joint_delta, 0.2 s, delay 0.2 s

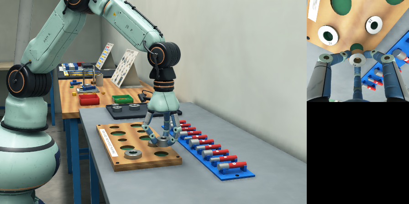R joints 46 28 92 8 54 -51, 358 -375 56, 0 0 -100, 100 1 0, 36, tips 0 -26 145, 22 13 145, -23 12 146. Torso joints 243. Base. Camera 53 -1337 380, 27 94 -20, 96 -27 0

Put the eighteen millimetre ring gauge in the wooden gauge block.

R503502497498500499485t500523489i473484483m529481482
